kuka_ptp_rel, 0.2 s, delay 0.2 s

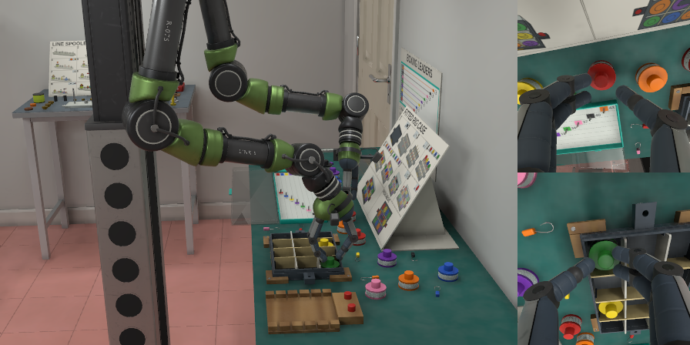R joints -16 -22 98 -15 -40 -155, 357 -160 50, -3 0 -100, -100 0 3, 20, tips 0 -19 145, 12 18 147, -12 18 146. L joints 0 2 79 38 -93 73, 443 152 68, 0 0 -100, -26 -96 0, 28, tips 0 23 146, 12 -22 147, -12 -22 147. Torso joints 814. Base. Camera 173 -1568 721, 2 95 -32, 100 -3 -3

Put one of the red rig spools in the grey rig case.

R: PTP_REL {A1 0.54, A2 0.48, A3 0.18, A4 0.45, A5 -0.59, A6 -0.68}
R: GRIP(21.3)
R: SET_thumb({thumb_x 0.0, thumb_y -2.7, thumb_z 0.5})
R: SET_index({index_x 0.0, index_y 2.2, index_z 0.0})
R: SET_middle({middle_x 0.0, middle_y 2.4, middle_z 0.6})
L: PTP_REL {A1 0.05, A2 0.18, A3 -0.86, A4 -0.03, A5 0.50, A6 -0.46}
L: GRIP(27.6)
